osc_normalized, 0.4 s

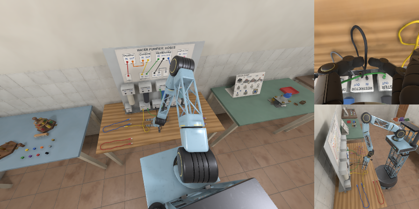R 579 14 873, 44 -5 -90, 23 97 6, 8, tips 0 -18 158, 30 120 161, 0 14 160, -30 123 159. Base. Head -16 50. Camera 14 182 1893, 62 -18 -77, -28 -96 0

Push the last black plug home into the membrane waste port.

[0.000, 0.000, 0.000, 0.000, 0.000, 0.000, 0.99, 0.000, 0.026, 0.002, 0.000, 0.000, 0.000, 0.000, -0.024, 0.000, 0.000, 0.000, 0.000, 0.000, 0.000, 0.000, 0.000, 0.000]
